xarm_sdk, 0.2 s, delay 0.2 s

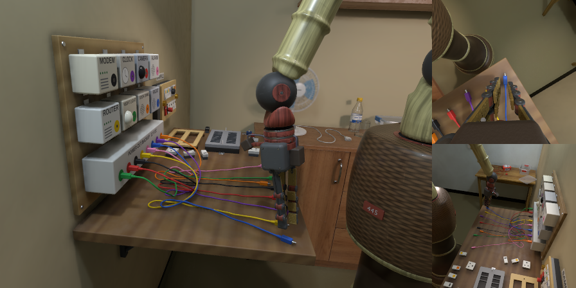R 489 -1 57, -11 16 -98, 85 53 -1, 18. Base. Camera 859 451 405, -38 -87 -31, -92 38 4
arm.set_servo_cartesian([489.3, -1.2, 57.5, -179.6, -10.8, 121.8])
arm.set_gripper_position(114)
base.move(0.0, 0.0, 0.0)

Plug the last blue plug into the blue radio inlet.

arm.set_servo_cartesian([491.8, -3.0, 52.1, -179.7, -11.3, 121.8])
base.move(0.1, -0.1, 0.0)
